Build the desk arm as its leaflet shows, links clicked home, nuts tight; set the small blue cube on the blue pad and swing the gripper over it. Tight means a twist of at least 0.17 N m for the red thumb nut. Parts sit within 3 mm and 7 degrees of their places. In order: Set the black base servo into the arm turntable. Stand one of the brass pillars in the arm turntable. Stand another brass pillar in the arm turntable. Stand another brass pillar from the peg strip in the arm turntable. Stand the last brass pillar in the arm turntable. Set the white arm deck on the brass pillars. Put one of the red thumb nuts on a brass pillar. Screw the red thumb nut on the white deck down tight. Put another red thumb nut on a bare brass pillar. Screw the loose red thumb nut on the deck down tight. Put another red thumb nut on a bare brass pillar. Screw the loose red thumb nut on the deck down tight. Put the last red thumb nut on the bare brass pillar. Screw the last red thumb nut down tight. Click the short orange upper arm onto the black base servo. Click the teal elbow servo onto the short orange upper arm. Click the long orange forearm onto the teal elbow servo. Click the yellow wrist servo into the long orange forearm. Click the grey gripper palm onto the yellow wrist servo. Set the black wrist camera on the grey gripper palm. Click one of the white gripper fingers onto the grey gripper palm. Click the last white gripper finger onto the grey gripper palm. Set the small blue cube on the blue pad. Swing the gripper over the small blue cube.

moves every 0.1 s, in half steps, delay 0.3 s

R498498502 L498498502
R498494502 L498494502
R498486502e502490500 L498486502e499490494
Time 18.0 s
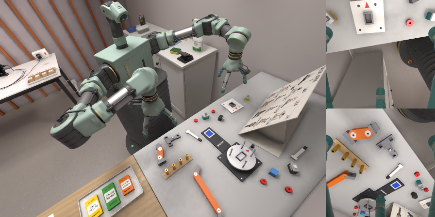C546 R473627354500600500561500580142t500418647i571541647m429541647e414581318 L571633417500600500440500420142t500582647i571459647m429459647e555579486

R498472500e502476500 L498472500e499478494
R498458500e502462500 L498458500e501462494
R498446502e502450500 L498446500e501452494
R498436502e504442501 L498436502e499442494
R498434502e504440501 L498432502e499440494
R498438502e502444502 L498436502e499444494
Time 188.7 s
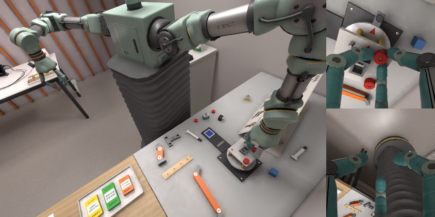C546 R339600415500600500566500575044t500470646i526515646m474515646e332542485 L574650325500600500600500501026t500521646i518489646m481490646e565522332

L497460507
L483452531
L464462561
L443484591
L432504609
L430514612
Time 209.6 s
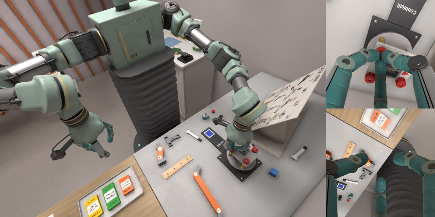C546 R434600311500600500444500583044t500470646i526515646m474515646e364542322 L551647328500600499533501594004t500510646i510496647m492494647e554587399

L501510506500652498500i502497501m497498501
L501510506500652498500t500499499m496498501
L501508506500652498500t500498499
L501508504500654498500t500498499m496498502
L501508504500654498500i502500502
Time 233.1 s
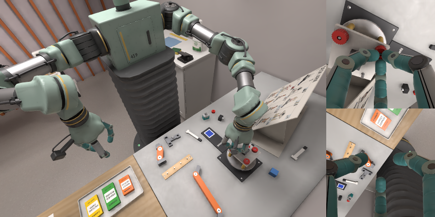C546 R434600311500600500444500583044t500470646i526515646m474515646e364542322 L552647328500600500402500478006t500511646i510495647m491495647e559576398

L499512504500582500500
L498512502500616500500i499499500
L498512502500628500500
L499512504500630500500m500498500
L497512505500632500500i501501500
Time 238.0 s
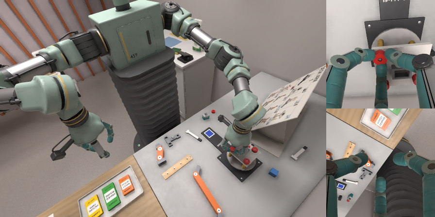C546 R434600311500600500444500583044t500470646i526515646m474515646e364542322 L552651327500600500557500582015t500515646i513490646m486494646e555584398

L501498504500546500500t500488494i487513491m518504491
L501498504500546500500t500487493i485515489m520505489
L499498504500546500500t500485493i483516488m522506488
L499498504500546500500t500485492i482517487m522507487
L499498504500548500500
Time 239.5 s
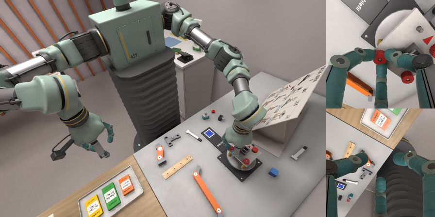C546 R434600311500600500444500583044t500470646i526515646m474515646e364542322 L552651327500600500596500527015t500515646i513490646m487494646e555584398

hold
hold
hold
L501496504498490500500t500492497i491509495m512503495
L501496504498478500500t500500501i499500500m501500500
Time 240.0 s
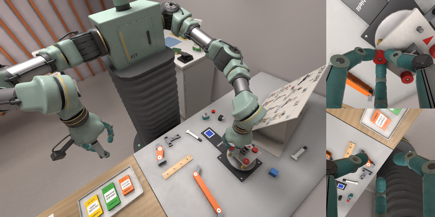C546 R434600311500600500444500583044t500470646i526515646m474515646e364542322 L552651328500600500596500527015t500515646i514491646m487493646e555584398

L499496504500468500500t500502500i501499500m499499500
L499496504500462500500t500503499i502499499m498499499
L499496504500444500500t500503499i503499499m497499499
L501496504500422500500t500503500
L501496504500406500500m498499500
L501496504500400500500m498498500
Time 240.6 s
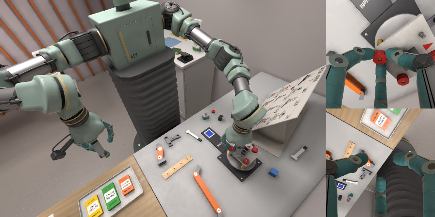C546 R434600311500600500444500583044t500470646i526515646m474515646e364542322 L552651328500600500589500545021t500518646i516489646m485492646e555584398

L499496504500400500500t500501500i500501500
L501496504500406500500t500496500i498502500m503501500
L500498502500434500500t500495500i497503500m503501501
L500498502500464500500t500495500i497502500
Lt500501500i501500500m504502500
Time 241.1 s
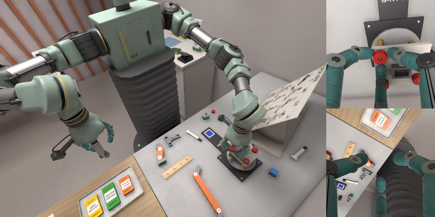C546 R434600311500600500444500583044t500470646i526515646m474515646e364542322 L552650328500600500539500592026t500521647i518489646m482490646e556583398

Lt500501500m505503500
hold
Lt500496499i497502499m503502499
Lt500491496i491505496m507504495
L499498504498504500500t500490496i490505496m509505495
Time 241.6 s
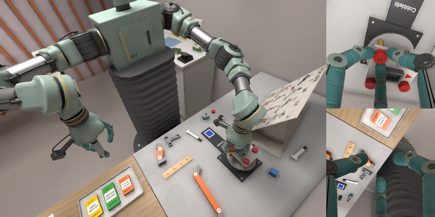C546 R434600311500600500444500583044t500470646i526515646m474515646e364542322 L552650328500600500518500598020t500519647i518490646m487492647e556583398

L499498504498516500500i491505496m509505495
L499496504498532500500t500490495i489507494m511506493
L499496504500542500500t500488495i488508494m514508492
L499496504500546500500m514507492
L499496504500546500500t500489495i489509494
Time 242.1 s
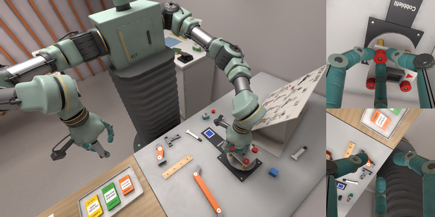C546 R434600311500600500444500583044t500470646i526515646m474515646e364542322 L552650328500600500525500597017t500517646i515491646m487493646e556583398

L499496504500546500500i490510494m515505492
L501496504500546500500
L501496504500546500500t500489494i491513493m517504491
L499496504500546500500t500488494i490515492m520504490
L499496504500546500500t500486493i488516490m521504488
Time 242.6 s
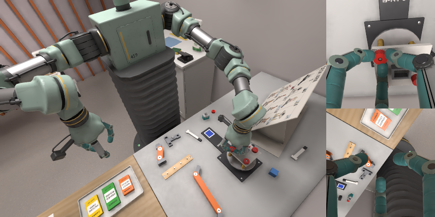C546 R434600311500600500444500583044t500470646i526515646m474515646e364542322 L552651328500600500557500582015t500516646i513489645m486496646e556584398

L499496504500548500500i487517490m523504488
L499496504500548500500i488518490
L499496504500548500500m523503488
L499496504500546500500
L499496504498546500500i488519490m523502488e497496496
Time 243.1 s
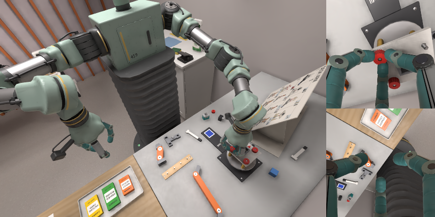C546 R434600311500600500444500583044t500470646i526515646m474515646e364542322 L552651328500600500581500558015t500515646i513489645m486497645e555584398

L501494506498544500500
L501494506500532500500i489520489m524500488
hold
Lt499486493i490522489m524499488
hold
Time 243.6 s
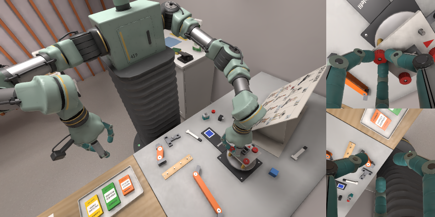C546 R434600311500600500444500583044t500470646i526515646m474515646e364542322 L552651327500600500596500529015t500515646i512489645m486497645e555584398

hold
L501496506498490500500t500493497i493510495m512502495
L501496506498478500500t500501500i499500500m501500500
L501496506500468500500t500501500i501499500m499499500
L501496504500462500500t500503500i503499500m498498500
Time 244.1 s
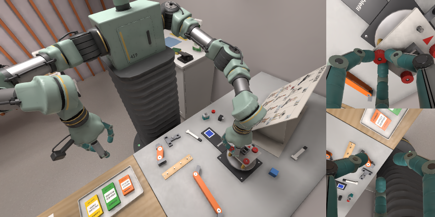C546 R434600311500600500444500583044t500470646i526515646m474515646e364542322 L552651327500600500596500528015t500515646i513489645m486497645e555584398

L501496504500444500500
L501496504500422500500i502500500m499499499
L501496504500406500500i501500500
L499496504500400500500i499501500
L499496504500400500500
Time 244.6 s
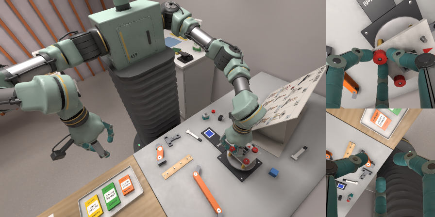C546 R434600311500600500444500583044t500470646i526515646m474515646e364542322 L552650328500600500580500560021t500519646i515487646m483495646e556584398

L499496504500406500500t500497500i500504501m503497501
L501498504500434500500t500496500i499504501m504498501
L501498504500464500500i498504501m504499501
Lt500501500i501501500m504501500
Lt500497499i495503498m504502498
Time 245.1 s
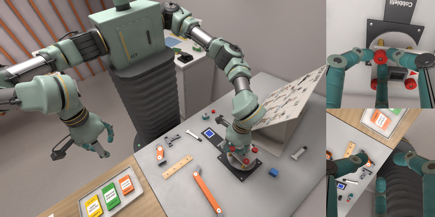C546 R434600311500600500444500583044t500470646i526515646m474515646e364542322 L552650328500600500523500597019t500517646i516490646m485493646e556583398

Lt500490496i487507493m511506494
Lt500485493i482510489m516509490
Lt500489495i486508492m513507493
L498496502498502500500
L498496502498512500500t500488494i484509491m514508491
L498496502500522500500
L498496502500530500500
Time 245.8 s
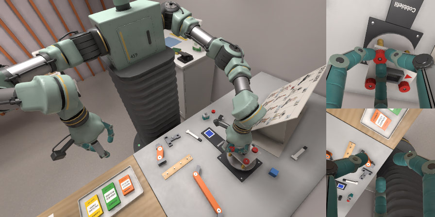C546 R434600311500600500444500583044t500470646i526515646m474515646e364542322 L552650328500600500518500598016t500516646i515491646m487493646e556583398

L498496502500532500500
L500496502500532500500t500489494i487510492m514505492
L501496504500532500500t500487494i486511491m517505491
L501496504500532500500t500486493i484513490m519506490
L501496504498532500500t500485492i484514489m521506489
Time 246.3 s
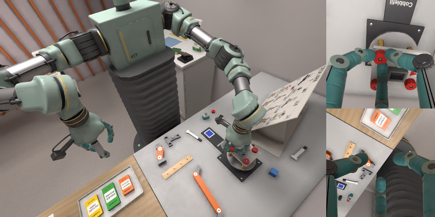C546 R434600311500600500444500583044t500470646i526515646m474515646e364542322 L552651328500600500537500593015t500516646i513490646m486496646e556583398

L500496502498532500500i485516489m521505489
L500496502498532500500m522504489
L500496502500522500500
Li487518489m523501489
L500496502500504500500
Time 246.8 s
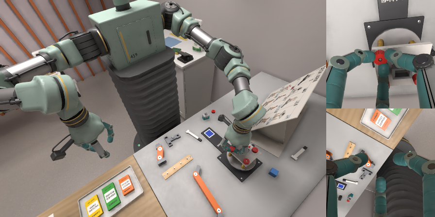C546 R434600311500600500444500583044t500470646i526515646m474515646e364542322 L552651328500600500558500582015t500515646i511488646m485498645e556584398

Li488520489m523500489
hold
L500496502500500498500t500489495i488513492m517503492
L500496502500490498500t500496498i497506498m506500498
L500496502500478500500t500501500i501500500m499500500
L501496504498470500500t500502500i502499500m498499500
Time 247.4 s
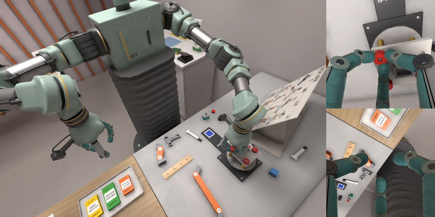C546 R434600311500600500444500583044t500470646i526515646m474515646e364542322 L552651328500600500562500579015t500515646i511488646m485498645e555584398

L501496504498468500500t500503500i503498500m497498500
L501496504500472500500
L501494504500480500500
Lt500501500i502501500m499496500
Lt500502500i503502500m499495500
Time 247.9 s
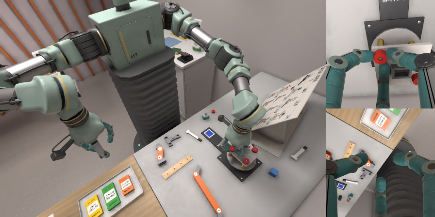C546 R434600311500600500444500583044t500470646i526515646m474515646e364542322 L552650328500600500547500588021t500519646i514486646m482497645e556583398

Li503503500m500495501
Li503502500m500496501
hold
L501494504
L499474504
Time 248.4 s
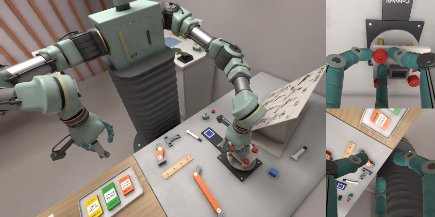C546 R434600311500600500444500583044t500470646i526515646m474515646e364542322 L552650328500600500542500591026t500521646i517488646m481491646e556583398

L500456510500496500500t500504500i503498500m497498500
L499456543500480500500e542476529
L502472581500460500500m497498500
L503500621500442500500
L502520642500430502500
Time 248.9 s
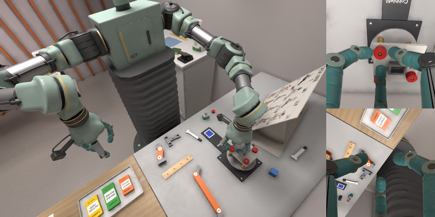C546 R434600311500600500444500583044t500470646i526515646m474515646e364542322 L552645329500600500539500592032t500524646i521488646m479488646e559580400

L500534654500424502500
L499538657500422502500
L499540657500422502500
L501540656500424502500
L500538654500424502500
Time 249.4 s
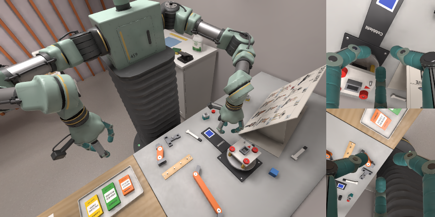C546 R434600311500600500444500583044t500470646i526515646m474515646e364542322 L552648358501600499490501599035t500525646i522487646m478487646e576581424

L502536652500424502500
L500534642502428502500
L502530628502436502500
L499524600500450502500
L498518573500464500500
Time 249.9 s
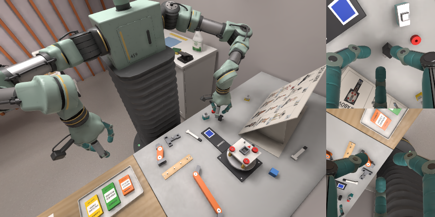C546 R434600311500600500444500583044t500470646i526515646m474515646e364542322 L552657390500600499438501578035t500525646i522487646m478487646e583583452

L499510543500480500500
hold
hold
hold
hold
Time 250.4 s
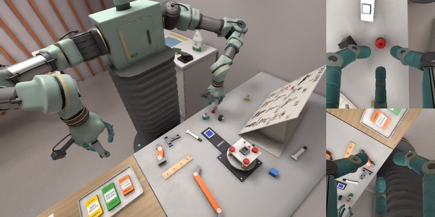C546 R434600311500600500444500583044t500470646i526515646m474515646e364542322 L551661405500600500420500560035t500525646i522487646m478487646e584583465

hold
L498498500
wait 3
L500518500
L500536498
L500552498500498500500
L500554498
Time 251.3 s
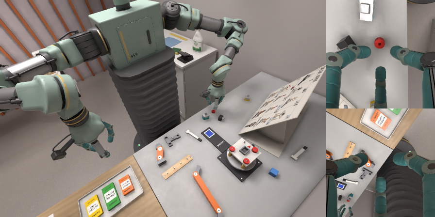C546 R434600311500600500444500583044t500470646i526515646m474515646e364542322 L551661405500600500420500560035t500525646i522487646m478487646e584583464

L500552500
L500544502t500497500i498502500m503502500
L498528502t500496500i497502500m504502500
Lm504502500
Lt500496500i497502500m504502500
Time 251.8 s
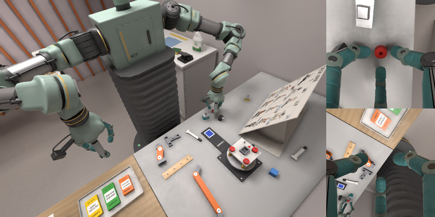C546 R434600311500600500444500583044t500470646i526515646m474515646e364542322 L551672404500600500419500559034t500525646i522487646m478487646e581590463

Lt500496500i497502500m504502500
Lt500496500i497502500m504502500
Lt500496500i497502500m504502500
Lt500496500i497502500m504502500
Lt500501500i501500500m500501500
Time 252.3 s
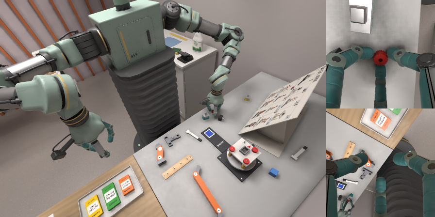C546 R434600311500600500444500583044t500470646i526515646m474515646e364542322 L551675404500600500419500559022t500519646i517490646m484490646e581591463

Lt500498499i496502498m504503498
Lt500494497i492505496m508505496
Lt500493497i491505496m509505496
Lt500495498i493504497m506503497
hold
hold
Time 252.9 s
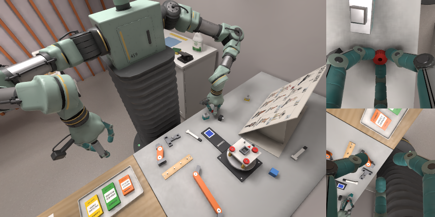C546 R434600311500600500444500583044t500470646i526515646m474515646e364542322 L551675404500600500419500559017t500516646i515491646m486492646e581591463

L500478502
L502458498500498500500
L506436477500490500500
L510428452500478500500
L516430416500464500500
L522436391500452500500
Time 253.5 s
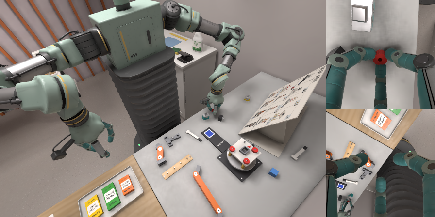C546 R434600311500600500444500583044t500470646i526515646m474515646e364542322 L552671404500600500419500559017t500516646i515491646m486492646e582588463

L527442374500446500500
L528442369500442500500
L526444370500442500500
L527444372500442500500
L527444372500444500500
